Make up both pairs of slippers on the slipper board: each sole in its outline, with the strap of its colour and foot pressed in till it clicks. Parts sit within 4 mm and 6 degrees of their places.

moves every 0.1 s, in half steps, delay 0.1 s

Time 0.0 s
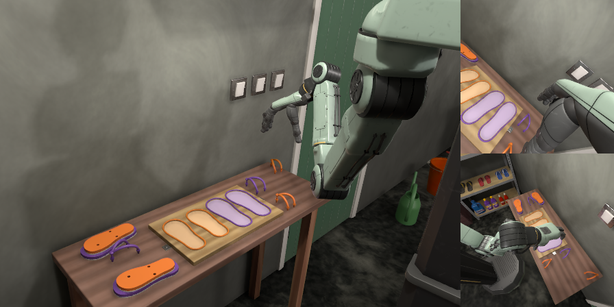C525 R551626566500600500422500562115t519487648i527625649m505626650r484626645e577632493

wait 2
Ri501500500m501500500r500488501
Ri502500500m502500500r500451492
Ri503500500m502500500r502429465
Rm502500500r503438437
Rr503470443
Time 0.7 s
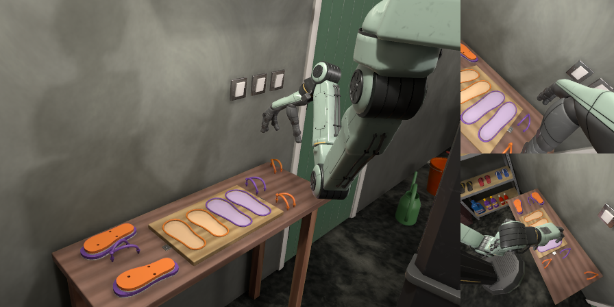C525 R551626566500600500422500562115t519487648i529625649m507626650r483578637e577632493

hold
Rr500500491
Ri500499500r500500498
R493502496t500504501i500494501m500496500
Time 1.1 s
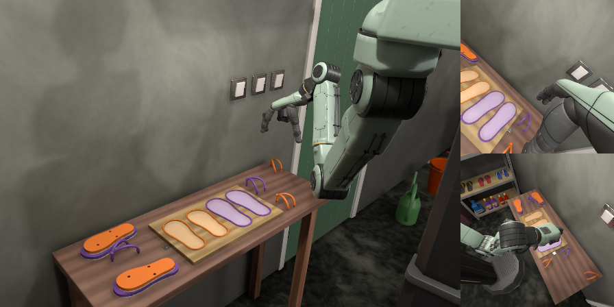C525 R551626566500600500422500562115t519487647i530625649m508626650r486548581e577632493

R481506492t500507501i500491501m500493500
R462514484t500510501i500489500m500490500
R438524472t500510500i500489500m500489500
R420532462t500511500i501489500m500489500
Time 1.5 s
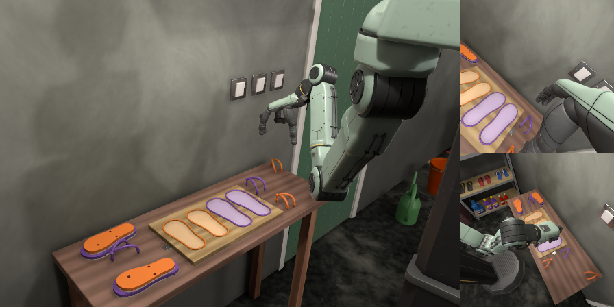C525 R546628564500600500422500562104t520494649i530615650m508619650r486548580e575634490

R411534460503500500500t500511500i501495500m500489500
R411534460t500505500i500496500m500495500
R411534460t500501500i500501500m501500500
R411534460502502501500t500514500i499492500m500494499r500500498
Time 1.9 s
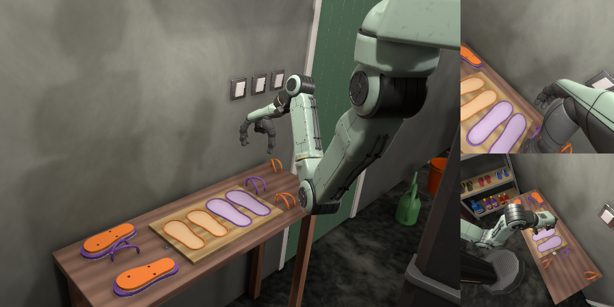C525 R528635556500600501422500563081t520506649i531606650m508606650r486548580e567639480

R410534459t500501500i500499500m500498500r500500499
R410534459t500511500i500495500m500494500
R410534459t500495500i500503500m500501501r500500501
R410536459502500501500i500502500m500501500
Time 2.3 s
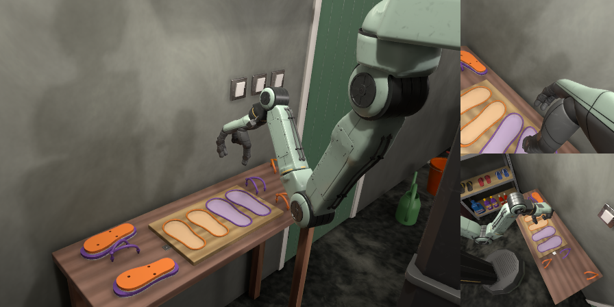C525 R508643547501600502423499563072t520512649i531602650m508603650r486548579e561642471

R410536461
R410534461503500500500
R411534460
R410534459502502501500
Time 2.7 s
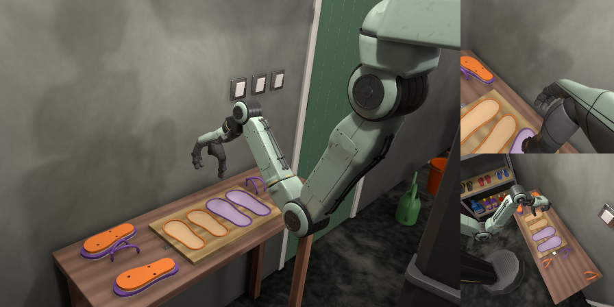C525 R487651538501600503423499563076t520509649i531604650m508604650r486548580e555643464

R410534459
R408534460
R410534461502500501500
R411534460
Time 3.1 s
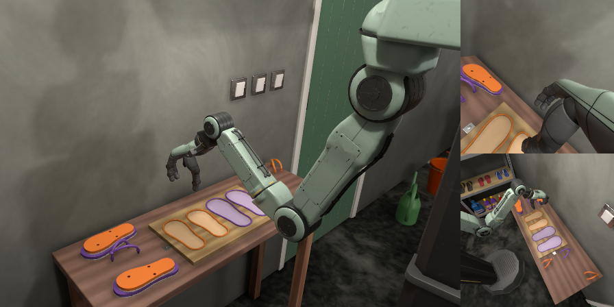C525 R467659529501600503423499564077t520509649i531604650m508604650r486548580e549643460

R410534459502500501500
R408534460
R410534461502502501500
R410534461
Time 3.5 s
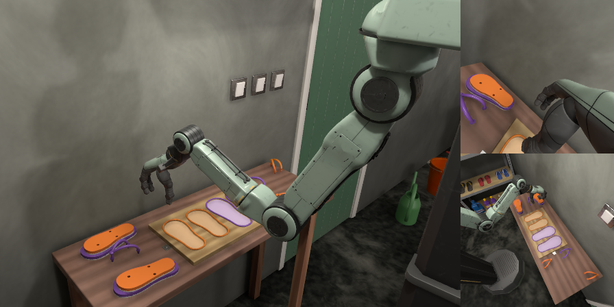C525 R447667520502600504423499564077t520509649i531604650m508604650r486548580e540640458

R410534461
R410536461502500501500
R411538463
R422546466
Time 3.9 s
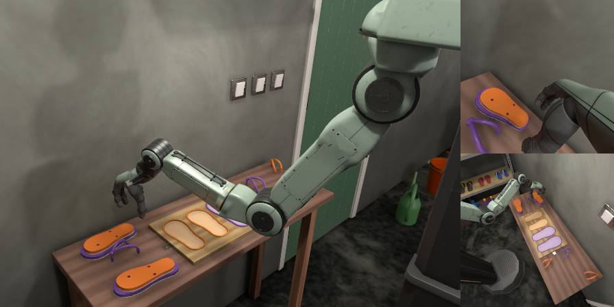C525 R427675511502600505424498565077t520509649i531604650m508604650r486548580e529635457

R436554473
R460550485
R485538496
R500524503
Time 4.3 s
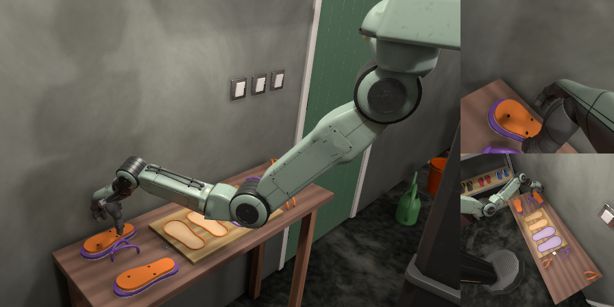C525 R413686504503600505424498565077t520508649i531604650m508604650r486548580e519629456

R503514503500500503500
R500506503
hold
hold
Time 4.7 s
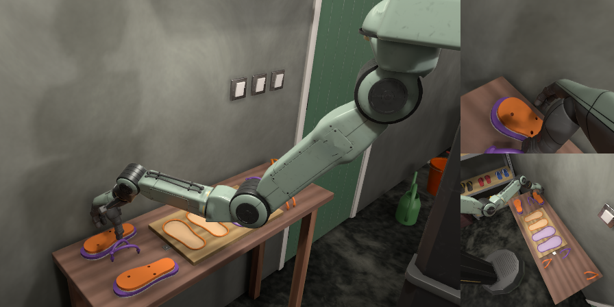C525 R413689504501600506424497565077t520508649i531604650m508604650r486548580e519630456

hold
R502502501
R500510503t500503500i500497500m500497500
R499520504i500499500m500498500
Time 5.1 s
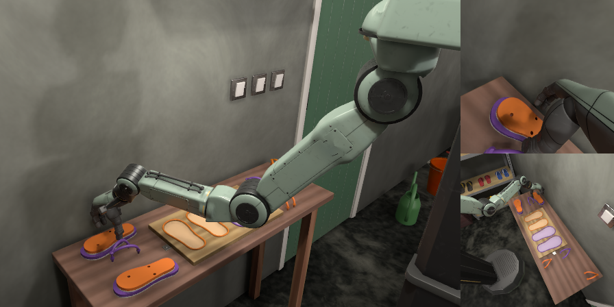C525 R413690505501600506424497565077t520509649i531604650m508604650r486548580e519630456

R497524503500502500500t500507500i500497500m500497500r500500497
R499522502t500501500r501500500
R500514500t500501500m500498500
R500508500t500498500m500499500r500500502
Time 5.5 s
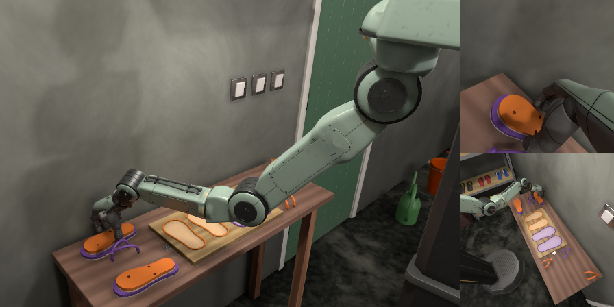C525 R413695505501600506424497565069t520513649i531601650m508601650r487548579e518629456

hold
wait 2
Rt500503500i500497500m500497500
Rt500506500i500493500m500493500
Rt500510500i500490500m500490500
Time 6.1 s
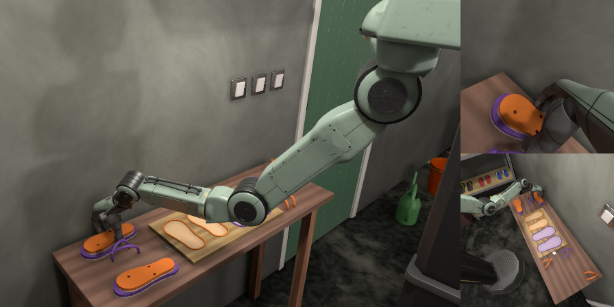C525 R412695505501600506424497565069t520512649i531601650m508600650r487548580e518629456

Rt500511500i500489500m500489500
Rt500505500i500498500m500489500
Rt500499500m501500500
Rt500504499i500498499m500500499r500500499
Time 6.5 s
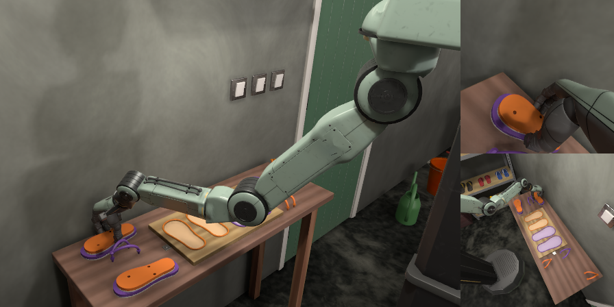C525 R412695505501600506424497565055t519518649i531593650m508590650r487548580e518629456

Rt500509499i500496500m500499499r500500496
Rt501511499i500495500m499497499
Rm500496499r500500496
R502496501t501511499i499492499m500494499r500500497
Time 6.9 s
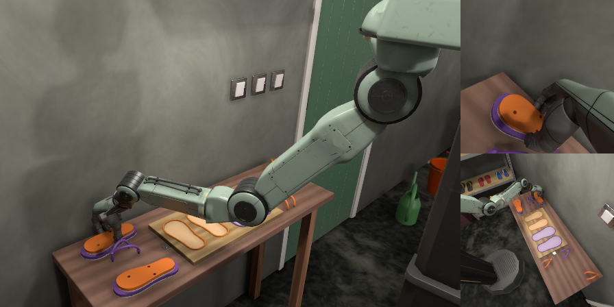C525 R412695505501600506424497565053t519519649i531593650m508591650r487548577e518629456

R502490501m500493499r500500497
R500484500r500500497
R498482499m500495499r500501497
R500486500
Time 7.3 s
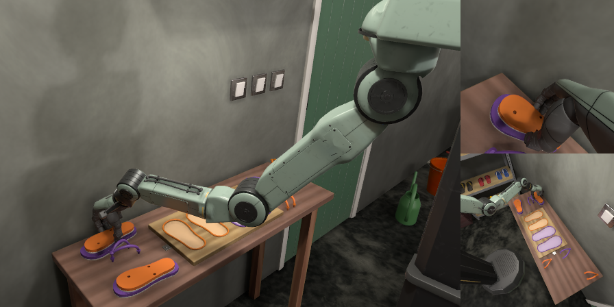C525 R413693505501600506424497566051t520520649i531591650m508588650r487548573e518629456

R500492500r500501497
hold
Rr500501497
R500500500
